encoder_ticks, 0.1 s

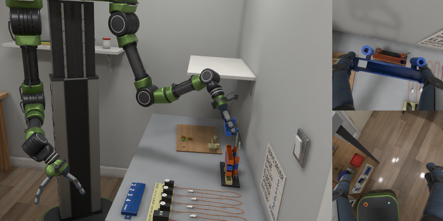R joints 4 -12 95 47 -65 62, 488 -169 810, 50 0 -87, 0 -100 0, 126, tips 0 -88 137, 12 87 139, -12 87 139. L joints 40 18 103 27 -81 109, 544 583 1052, 20 42 -89, 90 -43 0, 126, tips 0 79 143, 12 -76 145, -12 -81 142. Torso joints 715. Base. Camera 1577 -265 1556, -84 42 -33, 43 90 5
2089,1914,3129,2582,1306,2748,126,0,-88,137,12,87,139,-12,87,139,2506,2248,3218,2350,1128,3290,126,0,79,143,12,-76,145,-12,-81,142,715,0,0,2048

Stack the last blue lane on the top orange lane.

2089,1914,3129,2582,1306,2748,126,0,-88,137,12,87,139,-12,88,138,2505,2238,3209,2352,1155,3286,125,0,57,150,12,-63,149,-12,-63,149,715,0,0,2048
